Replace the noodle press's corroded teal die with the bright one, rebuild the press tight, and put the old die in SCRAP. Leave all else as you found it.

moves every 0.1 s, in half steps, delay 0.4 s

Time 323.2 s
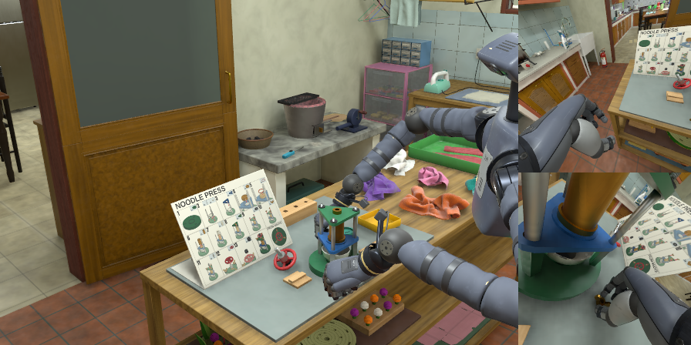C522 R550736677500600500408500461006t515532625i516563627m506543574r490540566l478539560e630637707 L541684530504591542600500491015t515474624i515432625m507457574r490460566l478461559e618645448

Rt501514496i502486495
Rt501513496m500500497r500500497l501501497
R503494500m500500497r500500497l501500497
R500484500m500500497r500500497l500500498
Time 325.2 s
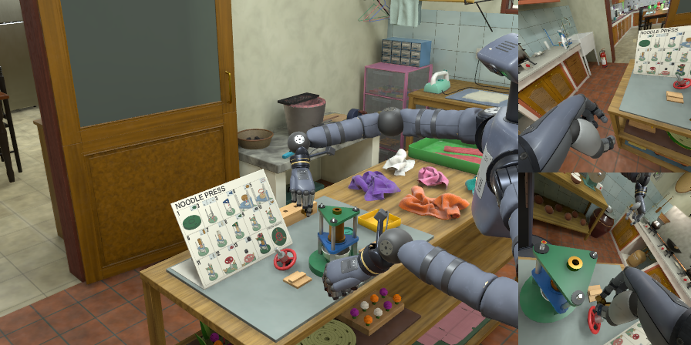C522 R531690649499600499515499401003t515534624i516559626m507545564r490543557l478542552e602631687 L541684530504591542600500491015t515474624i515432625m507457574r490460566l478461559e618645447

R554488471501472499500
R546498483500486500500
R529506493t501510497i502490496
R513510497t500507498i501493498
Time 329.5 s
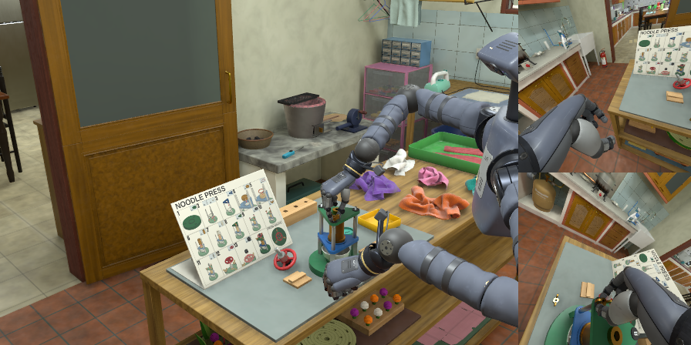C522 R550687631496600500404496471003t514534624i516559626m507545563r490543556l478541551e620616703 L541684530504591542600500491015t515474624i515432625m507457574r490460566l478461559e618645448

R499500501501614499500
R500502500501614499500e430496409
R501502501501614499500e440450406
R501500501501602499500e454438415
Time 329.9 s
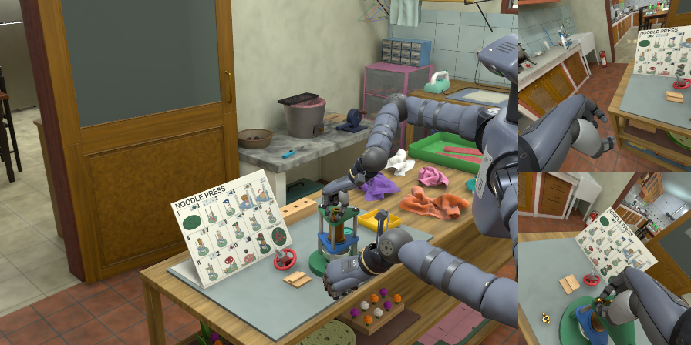C522 R549687631496600502412496547003t514534624i516558626m507545563r490543556l478541551e607621693 L541684530504591542600500491015t515474624i515432625m507457574r490460566l478461559e618646447

R500500500501560499500e476462449 Le501504501
R500500500501520499500
hold
hold
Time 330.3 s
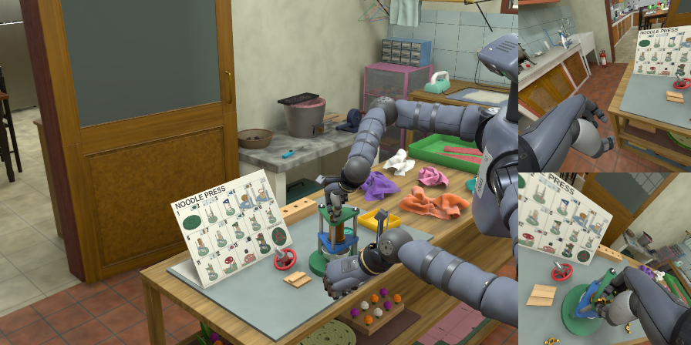C522 R549687631499600505477495597003t515533624i516558626m507545563r490543556l478541551e592619674 L541684530504591542600500491015t515474624i515432625m507457574r490460566l478461559e618645447

Rt503509498i501493498
Rt501503499i500498499
Rt500499500i500501500
Rt500497500i500502500
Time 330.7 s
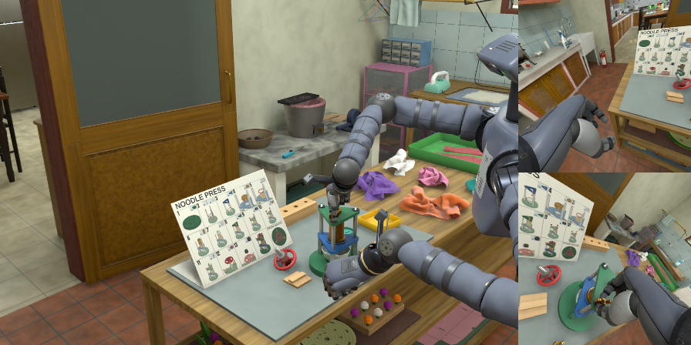C522 R549687632501600505495495600003t515533624i516558626m507545563r490543556l478541551e589614667 L541684530504591542600500491015t515474624i515432625m507457574r490460566l478461559e618646448

Rt500496500i499503500
hold
Rt500499500i499503500m500500502r500499502l500500501
Rl501498503
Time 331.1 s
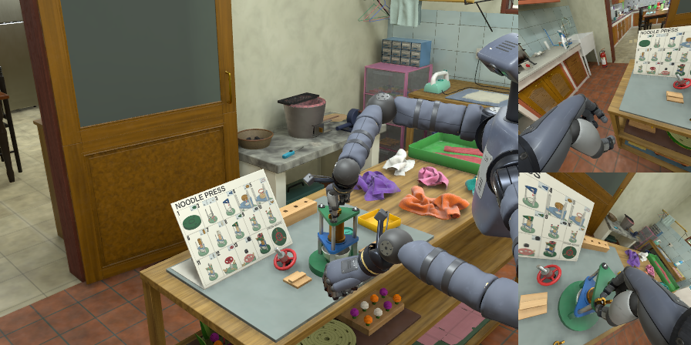C522 R549687631501600505494495600005t514532624i516560626m507545563r490543556l478541551e589614667 L541684530504591542600500491015t515474624i515432625m507457574r490460566l478461559e618646448

R500496500497490500500t501501500i500501499m500499507r500498506l501498505e504484504
R501482501492450499500m500499504r500500504l500499503e521446527
R503468503489410499500r500499503l500500502
R505466503494392500500m499500502r500500502l500500502
R504472502497390500500
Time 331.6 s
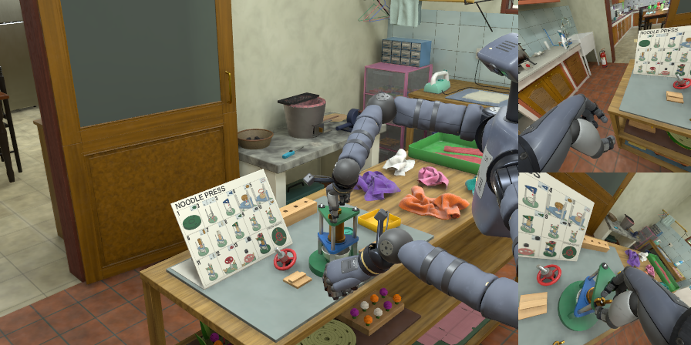C522 R549687631501600505494495600010t514529624i515564626m507545565r490542558l478541552e589614667 L541684530504591542600500491015t515474624i515432625m507457574r490460566l478461559e618646448

R500484500499390501500m500500502r500500502
R499496499500390500500m500500502r500500502l501500502e572498578
R500500500500392500500m500500502
R501498501500398500500i500499500m500500502r500500502e563498553
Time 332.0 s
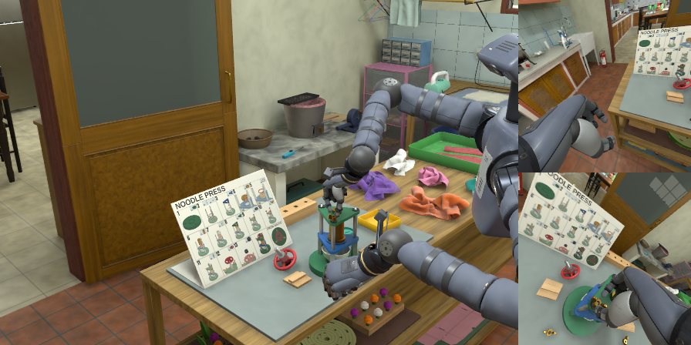C522 R549682631500600500441500580009t515530624i515564625m507543569r490541562l478540556e597604678 L541684530504591542600500491015t515474624i515432625m507457574r490460566l478461559e618646448

R500500503499414501500m500500502r500499501l500500501
R499500501497432500500
R499502501499440499500e514488506
R499502501500442500500
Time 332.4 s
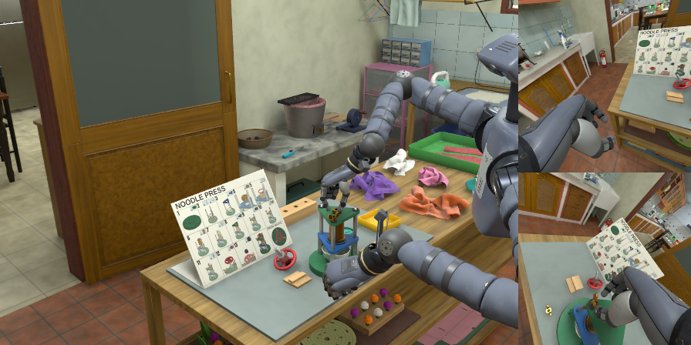C522 R549680631501600500400501509009t515530624i515564625m506543572r490541565l479539559e612603695 L541684530504591542600500491015t515474624i515432625m507457574r490460566l478461559e618646448

R497498500499444501500e506520510
R497498500499444501500e505558517
R500500503500444500500e502578517
R500504503500440500500e495590510
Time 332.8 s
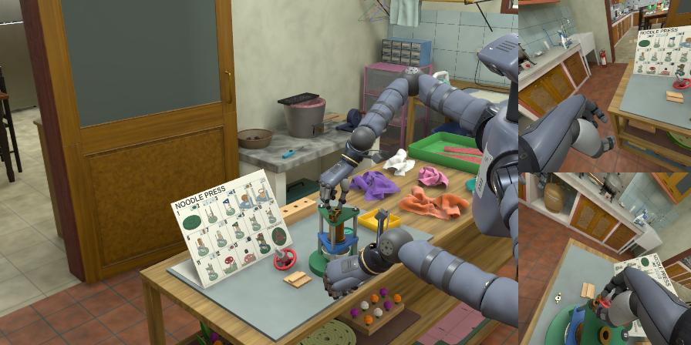C522 R550680631501600500411501454008t515530624i515563625m506543573r490540566l479539559e619601699 L541684530504591542600500491015t515474624i515432625m507457574r490460566l478461559e618646448

R500508500500426500500e481598493 Le500500500
R500514500500418500500e466584477
R501522499500442500500e472552477
R501528499e487526488
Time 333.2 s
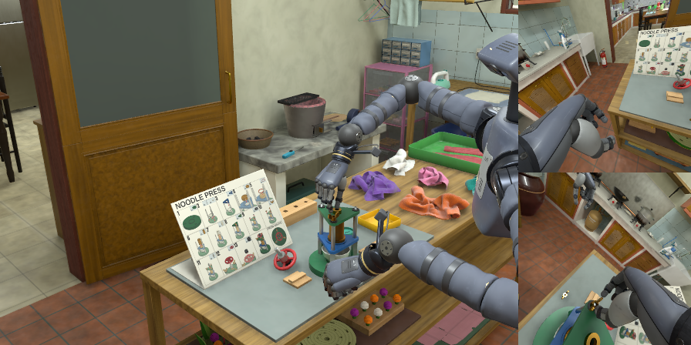C522 R549679631500600500438500421008t515530624i515563625m506543574r490540566l479539559e620611702 L541684530504591542600500491015t515474624i515432625m507457574r490460566l478461559e618646448

R500522500501526501500e515500511
R500508500501566501500e530460524
R501500501500580503500e527424521 Le500502500
R503498500499572501500
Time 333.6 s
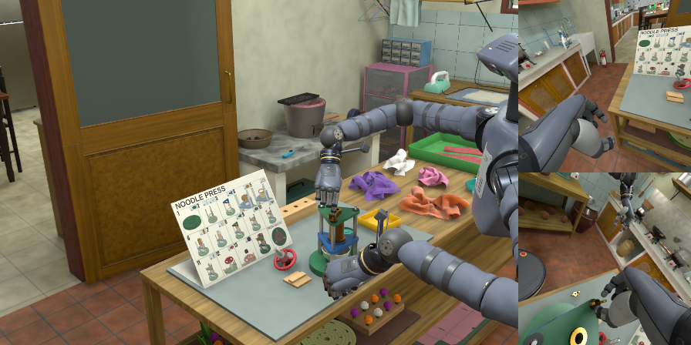C522 R549682631501600500485500401008t515530624i515563625m506543574r490540566l479539559e615628699 L541684530504591542600500491015t515474624i515432625m507457574r490460566l478461559e618646448

R501498499500564500500
R499500499500562500500
R500500500500564500500
R501500501500568500500t501501500
